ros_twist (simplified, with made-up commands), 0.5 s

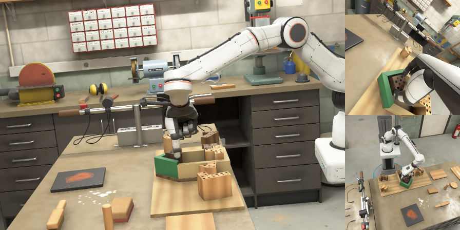R 681 175 98, 1 0 -100, 15 -99 0, 33, tips 23 30 176, 22 103 178, 9 64 89, -15 61 80, -31 59 73. Base. Camera 432 1725 584, 16 -96 -22, -99 -14 -9

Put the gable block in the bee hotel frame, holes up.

twist: {linear: {x: 0.001, y: -0.001, z: -0.005}, angular: {x: 0.00, y: 0.00, z: 0.00}}
gripper: {position: 0.019}
thumb: {thumb_x: -0.005, thumb_y: -0.066, thumb_z: 0.016}
index: {index_x: -0.008, index_y: 0.061, index_z: 0.018}
middle: {middle_x: 0.000, middle_y: 0.000, middle_z: 0.000}
ring: {ring_x: 0.000, ring_y: 0.000, ring_z: 0.000}
little: {little_x: -0.002, little_y: 0.001, little_z: 0.001}
cmd_vel: {linear: {x: 0.000, y: 0.000}, angular: {z: 0.000}}
